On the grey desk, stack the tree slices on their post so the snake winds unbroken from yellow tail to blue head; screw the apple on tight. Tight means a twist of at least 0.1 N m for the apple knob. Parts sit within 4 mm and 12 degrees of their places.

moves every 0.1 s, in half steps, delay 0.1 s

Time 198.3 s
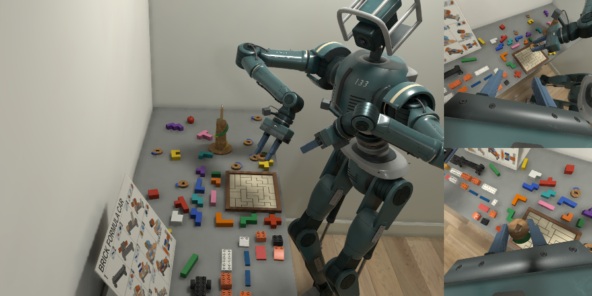C530 R540730636454579459432499573040e529670719 L571688580450571550571500570062e667677542

R449444570500476498500e526468635
R450450575500478500500e538482630
R453456577500478500500e547494624
R454462584500478500500e557504618
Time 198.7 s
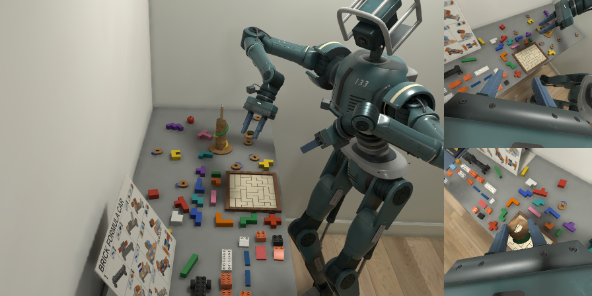C530 R529718652464579451420500560040e535664749 L571687580450571550571500570062e667677542

R455466586500478500500e563514609
R455470590500478500500e566522595
R458476591501478502500e566526581
R462482594501476502500
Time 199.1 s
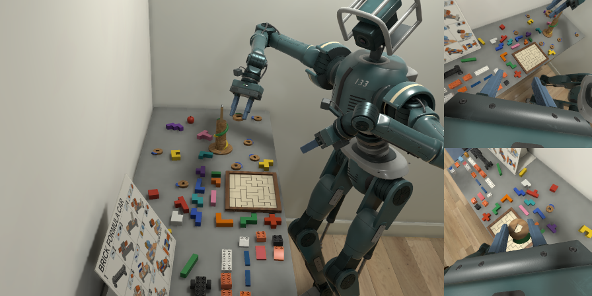C530 R520711671473579445411501546040e548667773 L571687581450571550571500570062e667677542

R463488596502476500500
R465496599500474500500
R467502599500472500500
R469506600502470500500
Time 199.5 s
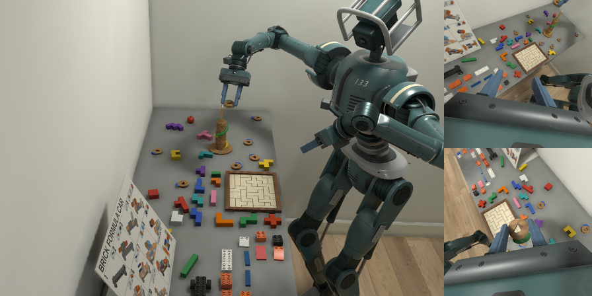C530 R512709693483579441404501528040e562673786 L571687581450571550571500570062e667677542

R471512598502468500500
R474520597502466500500
R476524597502464500500
R477528591500464500500
